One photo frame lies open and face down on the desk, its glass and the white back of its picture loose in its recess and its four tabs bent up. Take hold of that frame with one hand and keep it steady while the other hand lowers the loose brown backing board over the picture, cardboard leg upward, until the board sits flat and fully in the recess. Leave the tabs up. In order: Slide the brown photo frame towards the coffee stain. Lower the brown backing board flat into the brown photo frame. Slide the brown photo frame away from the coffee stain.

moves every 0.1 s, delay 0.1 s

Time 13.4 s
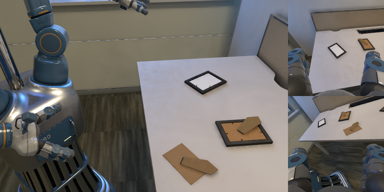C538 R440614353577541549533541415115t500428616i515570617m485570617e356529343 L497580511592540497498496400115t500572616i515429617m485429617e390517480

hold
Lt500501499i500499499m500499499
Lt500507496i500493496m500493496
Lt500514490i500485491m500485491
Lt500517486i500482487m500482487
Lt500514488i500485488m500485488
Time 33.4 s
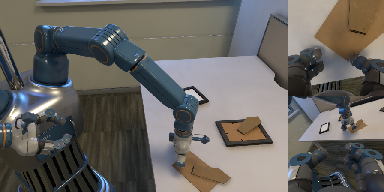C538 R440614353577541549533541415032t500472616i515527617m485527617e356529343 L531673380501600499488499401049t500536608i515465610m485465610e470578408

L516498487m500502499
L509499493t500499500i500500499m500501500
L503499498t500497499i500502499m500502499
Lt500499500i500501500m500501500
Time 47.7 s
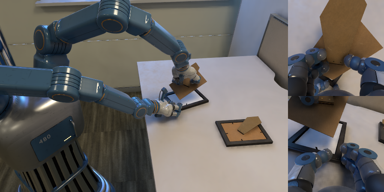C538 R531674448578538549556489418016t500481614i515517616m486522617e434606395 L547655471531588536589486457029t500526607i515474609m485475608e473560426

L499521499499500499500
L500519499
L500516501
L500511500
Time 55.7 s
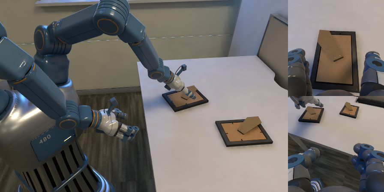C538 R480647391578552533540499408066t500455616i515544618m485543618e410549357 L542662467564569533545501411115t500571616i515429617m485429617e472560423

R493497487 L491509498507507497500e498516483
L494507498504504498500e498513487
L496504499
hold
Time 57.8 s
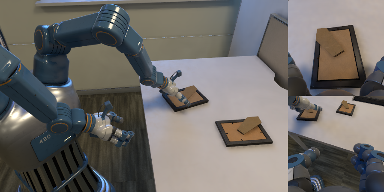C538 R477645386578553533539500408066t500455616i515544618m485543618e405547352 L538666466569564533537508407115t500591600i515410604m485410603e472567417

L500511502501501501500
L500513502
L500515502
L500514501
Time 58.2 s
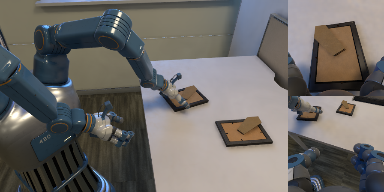C538 R477645386578553533539500408066t500455616i515544618m485543618e405547352 L539671467569564533536509407115t500592600i515410604m485410603e473571417

L500512501
L500508501
L500505500
L499502499500501500500
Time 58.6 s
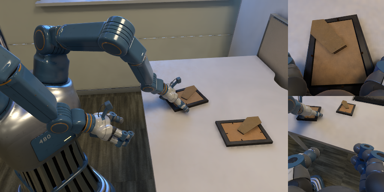C538 R477645386578553533539500408066t500455616i515544618m485543618e405547352 L539676467569564533536509407115t500592600i515410604m485410603e475576417

hold
hold
Lt500497503i500502502m500503503
Lt500492507i500507506m500509507
Lt500489510i500511508m500512509
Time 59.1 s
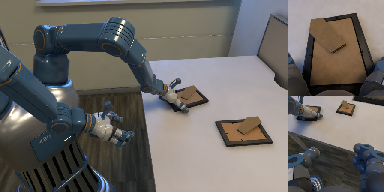C538 R477645386578553533539500408066t500455616i515544618m485543618e405547352 L539677467569564532535509407115t500591600i515410604m485410604e475576417

Lt500489509m500511508
Lt500501499i500507505m500509506
Li500509506m500499499
L500501501t500499501i500502501m499500500
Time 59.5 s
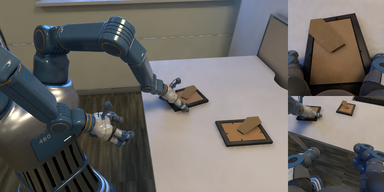C538 R477645386578553533539500408066t500455616i515544618m485543618e405547352 L539676467570564532535509407115t500584608i515420611m485418610e475576417

Lt500493505i500501500m500501501
hold
Lt500495504m500503502
Lm499505503
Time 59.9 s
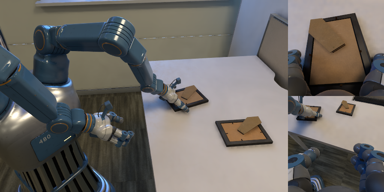C538 R477645386578553533539500408066t500455616i515544618m485543618e405547352 L539676467569564532535509407115t500582608i515423613m485417609e475576417

Li500500501m499506504
Lm499505503
hold
hold
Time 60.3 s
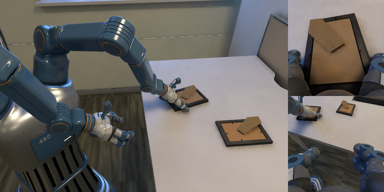C538 R477645386578553533539500408066t500455616i515544618m485543618e405547352 L539676467570564532535509407115t500583608i515422613m485418610e475576418

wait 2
L502502503
L504502505
L507502508500499500500e503504503
L510502511e504506504
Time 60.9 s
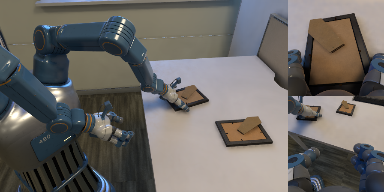C538 R477645386578553533539500408066t500455616i515544618m485543618e405547352 L539676468570564532535509407115t500583608i515423614m485418610e476576418

L514502515500498500500e507505510
L518501519500497500500e509507513
L521502523501496500500e510509515
L523502524501495500500e510509517
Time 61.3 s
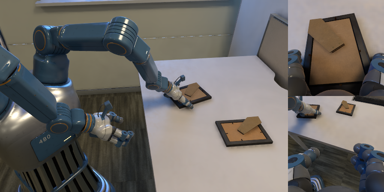C538 R477645386578553533539500408066t500455616i515544618m485543618e405547352 L545676473569565534537508408115t500582609i515423614m485418610e478578422

L523501525500495500500e510510518
L524502526500495500500
L524502526500495500500
L524501525500495500500
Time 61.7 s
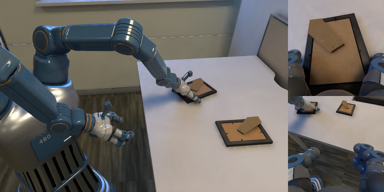C538 R477645386578553533539500408066t500455616i515544618m485543618e405547352 L555676483566564539544509411115t500582609i515423614m485418610e483581430

L524502525500495500500
L524502525500496500500
L521502523501496500500t500498502m500505504
L518502520501496500500
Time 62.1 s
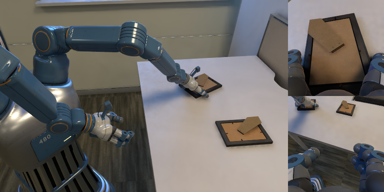C538 R477645386578553533539500408066t500455616i515544618m485543618e405547352 L566676494563565543550509414115t500582609i515423614m485418610e486587438

L515502516
L512502514500499500500
L508502510
L505502506
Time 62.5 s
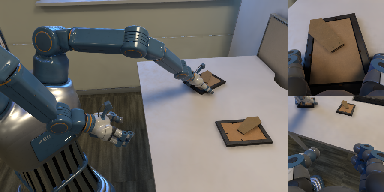C538 R477645386578553533539500408066t500455616i515544618m485543618e405547352 L572676500561565545553509416115t500583608i515423614m485418610e488593444

hold
L501502502
hold
hold
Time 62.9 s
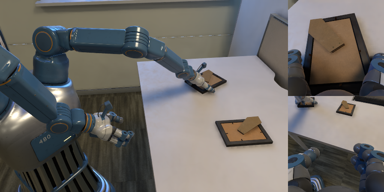C538 R477645386578553533539500408066t500455616i515544618m485543618e405547352 L574676502561565545553509416115t500583609i515423614m485418610e488593446

L500501501t500498501m499504503
L500500501t500499500m500501501
L500498501t500501500m500499500
L500495501t500502499i500498499m500499499
L498491500t500503498i500497498m500498498
L496486498t500505496i500494496m500496497
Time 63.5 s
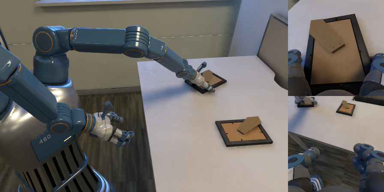C538 R477645386578553533539500408066t500455616i515544618m485543618e405547352 L574675502561565546553509416115t500583608i515422614m485416609e488593446

L491476495t500507493i500487489m500492493
L485468493
L475465489
L468466487i500496496
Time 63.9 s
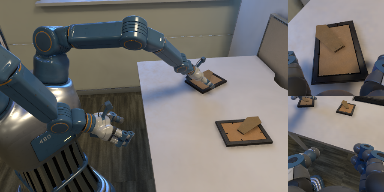C538 R477645386578553533539500408066t500455616i515544618m485543618e405547352 L570666500562564545553509416115t500589602i515413606m485412606e487581443

L465468486
L464469486e478462479
L466471487e477466480
L470475488
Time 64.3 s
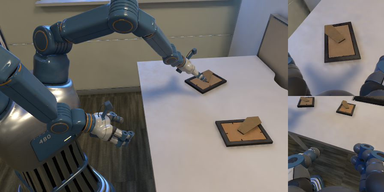C538 R477645386578553533539500408066t500455616i515544618m485543618e405547352 L555652494562564545553509415115t500590602i515409603m485409603e478562435

L478482492
L487489496500499500500
L494495498
hold
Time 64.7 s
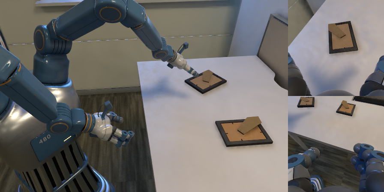C538 R477645386578553533539500408066t500455616i515544618m485543618e405547352 L545643490562564545553509416115t500590602i515409603m485409603e471553431

hold
hold
hold
hold
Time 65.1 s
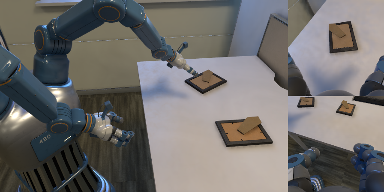C538 R477645386578553533539500408066t500455616i515544618m485543618e405547352 L545643490561564546553509416115t500590602i515409603m485409603e471552430

hold
hold
hold
hold
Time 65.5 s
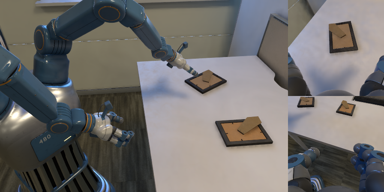C538 R477645386578553533539500408066t500455616i515544618m485543618e405547352 L545643490561564546553509416115t500590602i515409603m485409603e471552430

done
